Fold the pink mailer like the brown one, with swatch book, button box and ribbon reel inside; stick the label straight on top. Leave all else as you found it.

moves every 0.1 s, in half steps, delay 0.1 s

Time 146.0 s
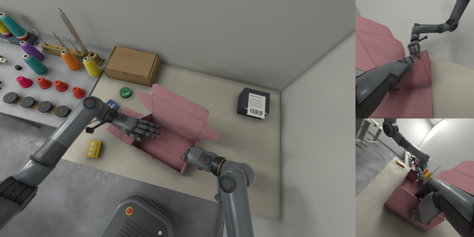C566 R516662279475595519419468549003t516529623i524551622m506545560r486543557e545626174 L464671302540583460412546508028t558397574i533357596m506347602r478356598e384634249

R491544504t501504499i500498499m500500501 L499510503
R491546504t500499500i500501500 L498514501
R493548503m500500501
R496550502492500501500t500500499i500503501 L503512501
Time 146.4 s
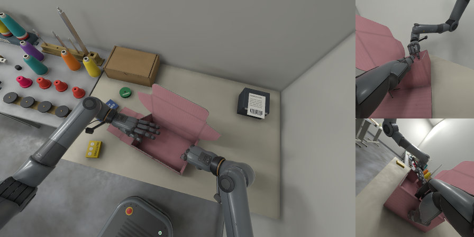C566 R515662279474595520419468548007t516525623i524551622m506545559r486543557e545626174 L464671301540583461412546508028t558396574i533357596m506347602r478356598e384634249

Rt500501500i500503501m500500502 L513512494
Rt501499500i501508501r500499502 L527514486t501501501
R499550498t501493500i502516502m500499508r500499505 L530514485
Rt501488500i502520502m500499515r500498506 L529514486r500499499
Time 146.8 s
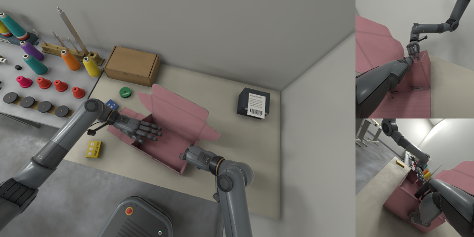C566 R515662280475595520419468549013t516522623i524557623m506545557r487542558e545626174 L467671299540583461412547507028t558397574i533357596m506347602r478356598e384635248

R501524497t501488500i502516501m500500517r500498506 L521512493
R503494497t500495500m500502522r500499505 L514508503
R498490501t500502500i500504500m500504519 L507486506t498499500
R495496504t500504500r500500502 L500454504
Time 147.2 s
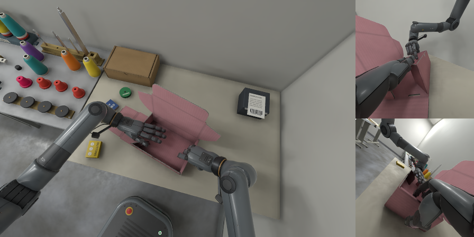C566 R516660278474595517419469550032t517511623i526576624m506543573r487540565e546626173 L471670298540583461412547508029t559398574i533357596m506347602r478355597e385636246

Rm500504510 L488428503501500502500
Rt500502500m500504508r500500501 L477422503506500504500t501500500
L464430513517502508500
Rm500501503 L456438523524502511500
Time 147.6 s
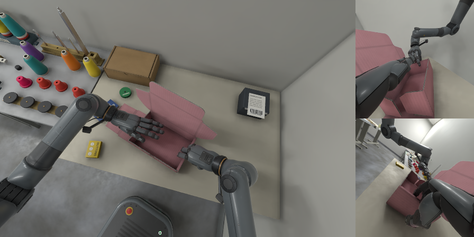C566 R516659279474595517419469550031t517515623i526577625m506547583r487540566e546626174 L468658298539584463411545508028t559397574i533357596m506347602r478355597e381634247

R498506501m500499500 L451440528527502512500
R496506502m500498500 L449442528530502513500t498499500
Rm500498498 L449442528530502513500
Rm500499497 L452444525528502514500
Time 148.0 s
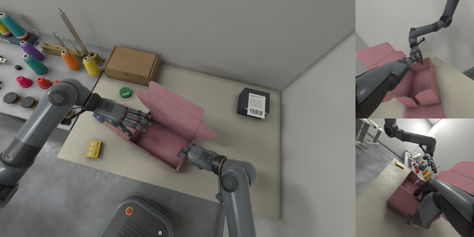C566 R515659279474595517419469550030t517515623i526577625m506547584r487540567e546626174 L456643305529594484407532519029t560397574i533357596m506347602r478355597e373629250

R499506498m500499497 L468464518519502509500t500500499
Rm500499497 Lt501500500
Rm500499496 Lt499500500
Rm500499496
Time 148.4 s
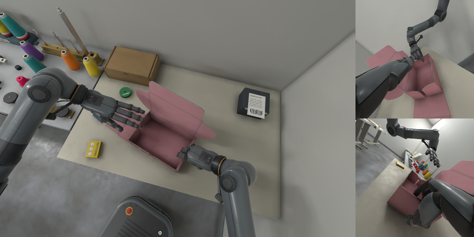C566 R515660279474595516419469550029t517515623i526577625m506546580r487540567e546626174 L450637309524597494406524523028t559397574i533357596m506347602r478355597e368625252

Rm500498495
Rm500499497
Rm500499499 L499500498
R501498497 L500498496
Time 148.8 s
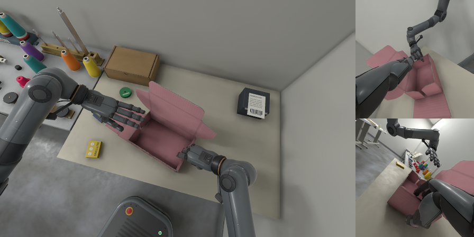C566 R515660279474595516419469550028t517515623i526577625m506544575r487540567e546626174 L451637309524597494406525523028t558397574i533357596m506347602r478355597e369625252

hold
L499500498
hold
hold
Lt501500500i500501501
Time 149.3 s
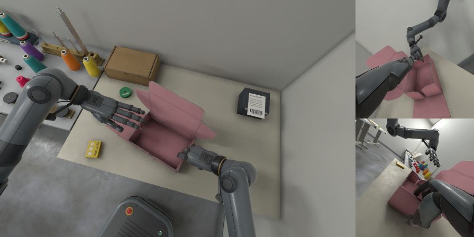C566 R515659278474595516419469550028t517515623i526577625m506544575r487540567e546626173 L451637308524597494406525523028t557397574i533357596m506347602r478355597e368625252

Lt513510505i499506506m500510509r500503503
Lt523535522i498517516m500548524r503526519
Lt512565539i497528522m500592507r507576517
Lt476587545i497529520m500594467r508597480
Lt441584529i498522513m500559450r506573452
